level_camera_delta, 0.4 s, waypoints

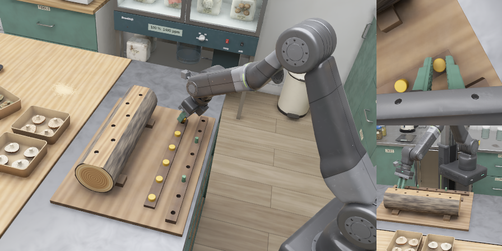R 54 786 994, -35 90 26, 61 0 79, 19. Camera 838, 6 64 77, 100 -9 0

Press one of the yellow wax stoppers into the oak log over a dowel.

R464422501500500500481
